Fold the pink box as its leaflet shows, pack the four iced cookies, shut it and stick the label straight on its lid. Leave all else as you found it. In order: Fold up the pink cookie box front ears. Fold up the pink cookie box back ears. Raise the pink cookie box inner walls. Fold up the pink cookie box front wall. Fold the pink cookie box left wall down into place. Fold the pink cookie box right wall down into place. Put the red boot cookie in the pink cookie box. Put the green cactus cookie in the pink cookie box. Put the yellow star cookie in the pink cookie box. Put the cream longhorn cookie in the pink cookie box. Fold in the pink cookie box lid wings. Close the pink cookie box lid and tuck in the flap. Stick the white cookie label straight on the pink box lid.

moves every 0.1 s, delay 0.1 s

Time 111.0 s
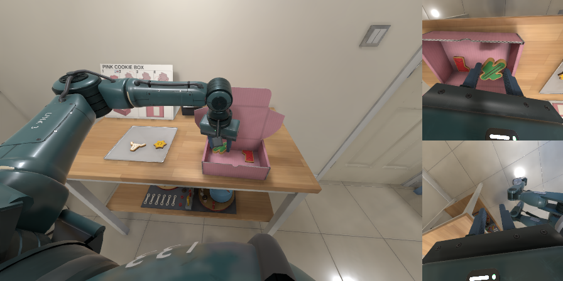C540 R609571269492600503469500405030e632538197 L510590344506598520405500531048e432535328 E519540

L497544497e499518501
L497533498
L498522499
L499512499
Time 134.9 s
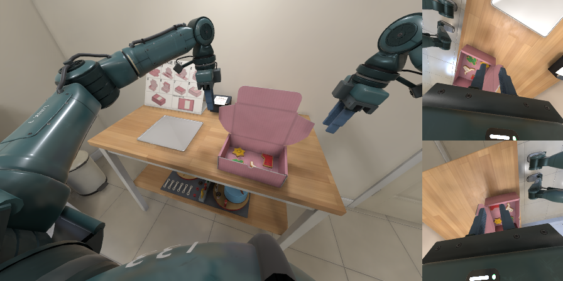C540 R585559338488599504465500406030e616530267 L502558372514599497514501599029e436526328 E519540

R497492533 L525492522501519500500
R498495521 L516495514501512500500
hold
hold
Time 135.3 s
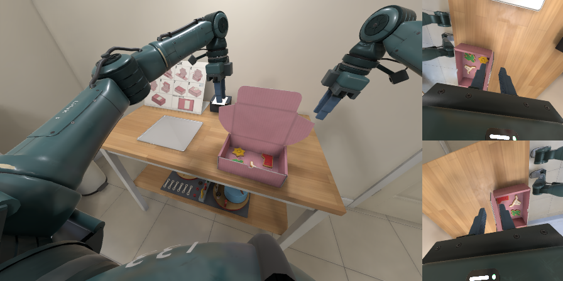C540 R584556349487599504465499406030e605527276 L510556379513599495536501593029e455523328 E519540

hold
R498512503 L502512499
R496524504 L504524498
R494531505 L505531498e493513503
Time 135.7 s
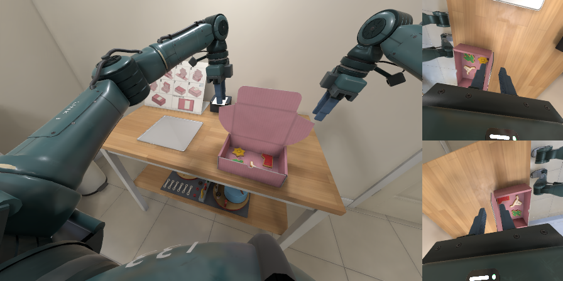C540 R583559350487599505465500406030e605527277 L510559379513599495536500593029e454524329 E519540

R495529504 L505528497
R497518502 L503517497
L501507499
hold
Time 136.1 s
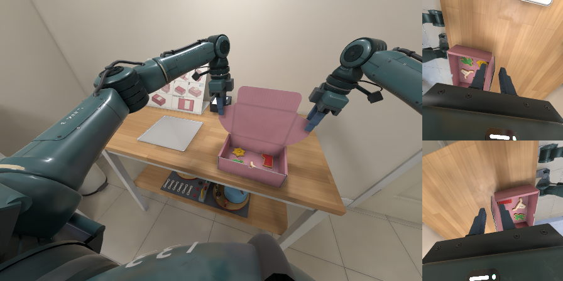C540 R581569351487599505465500406030e606533277 L512568378513599495535500594029e452529329 E519540

hold
hold
hold
R500499499
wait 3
R500500500500500500470 L500500500500500500470
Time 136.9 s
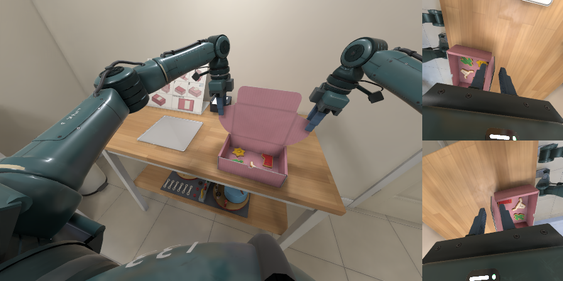C540 R581569351487599505465500406030e606533277 L512568378513599495535500594029e452529330 E519540

hold
hold
hold
hold
